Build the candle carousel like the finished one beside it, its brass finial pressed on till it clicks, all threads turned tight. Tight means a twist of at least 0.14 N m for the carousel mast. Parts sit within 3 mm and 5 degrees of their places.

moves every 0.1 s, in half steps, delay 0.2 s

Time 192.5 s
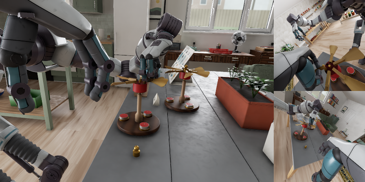C520 R473524318500600501579500561080t521508653i534608655m509608655e369517244 L517549416500599486551512585000t525455632i528430635m509444578e492564521

L500512500
L499508498
L499506498
L500502500
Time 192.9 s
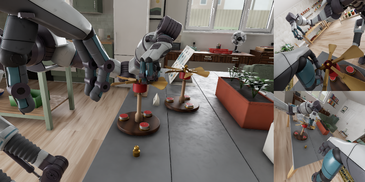C520 R474524318500600501579500561080t521508653i534608655m509608655e369517244 L517552416500599486551512585000t525455632i528430635m509444578e490565522

hold
hold
hold
L501500502500494500500t501495498i500505498
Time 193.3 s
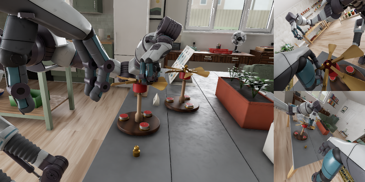C520 R473524318500600501579500561080t521508653i534608655m509608655e369517244 L517552416500599486551512585000t525455632i528430635m509444578e490566522

L502498503500486500500t501500500i500501500
L507498510500472500500t500501500i500499500
L508498516500458500500t500501500
L510500522500442500500t500501500i500499500
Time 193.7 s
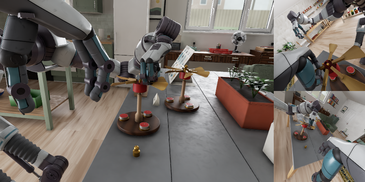C520 R474524318500600501579500561080t521508653i534608655m509608655e369517244 L517552416501599487546511588000t525456633i527429636m509444578e490566523

L507500526499432498500t500501500i500499500
L505500530499428498500t500504499i500496499
L501500531499426498500
L498500530500426500500t500503500i500497500m500500501
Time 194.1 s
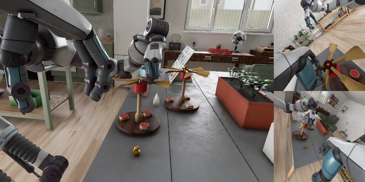C520 R474524318500600501579500561080t521508653i534608655m509608655e369517244 L519552421507599489507511599001t525457633i528428636m509444578e483565533

L496500527500428500500t500501500
L495500522499442498500m500501502
L494496516501460497500t500499500
L496476517502480499500
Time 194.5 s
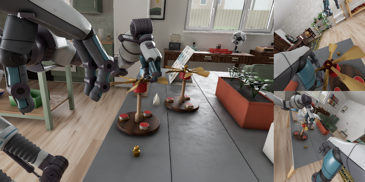C520 R473524318500600501579500561080t521508653i534608655m509608655e369517244 L519552427511599494458511590006t525461632i528424635m509444579e476562545

L500454526m500500502
L503456567501506502500i499500500m500501506
L504470609499512503500t500500501m500501509
L504482638499512503500m500501509
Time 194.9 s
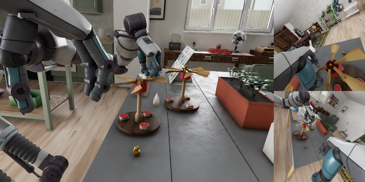C520 R474524318500600501579500561080t521508653i534608655m509608655e369517244 L519546432513599496447511584005t525460632i528424635m509445581e475558547

L502484642499512503500m500500506
L504484638502514503500e395454585
L506484634502514503500i500499500m500499502
L507484636502512503500
